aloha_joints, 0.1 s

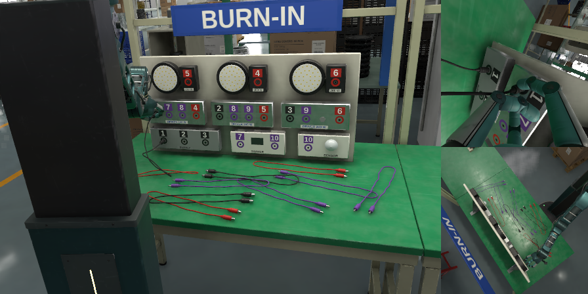R joints -7 38 67 6 -93 23, 705 61 183, 75 -7 -66, 62 -29 73, 23, tips 0 30 107, 12 7 149, -13 8 149. Torso joints 770. Base. Camera -819 -361 676, 92 9 -39, 7 -100 -7
[-0.118, 0.659, 1.162, 0.106, -1.626, 0.394, 0.15, 0.000, 0.030, 0.107, 0.012, 0.007, 0.149, -0.013, 0.008, 0.149, 0.770, 0.000, 0.000, 0.000]

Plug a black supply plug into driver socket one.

[-0.120, 0.657, 1.165, 0.106, -1.628, 0.395, 0.25, 0.000, 0.030, 0.106, 0.023, 0.013, 0.147, -0.024, 0.014, 0.147, 0.770, 0.000, 0.000, 0.000]
